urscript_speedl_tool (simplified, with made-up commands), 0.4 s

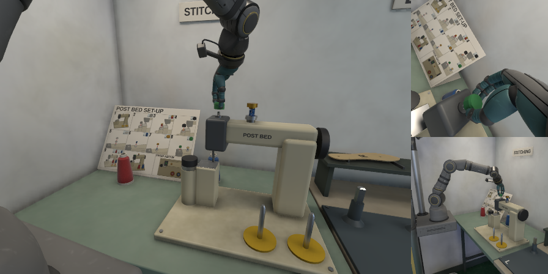R 41 50 541, 1 100 2, -13 -1 99, 23, tips 12 21 104, 20 57 105, 6 56 105. Base. Camera 367, 1 27 96, 100 -2 0

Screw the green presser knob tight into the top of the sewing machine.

speedl(in_tool([0.001, 0.000, 0.011, 0.00, 0.00, 0.00]), a=5)
rq_move(228)
set_thumb([0.000, 0.000, 0.000])
set_index([0.000, 0.000, 0.000])
set_middle([0.000, 0.000, 0.000])
set_base([0.000, 0.000, 0.000])
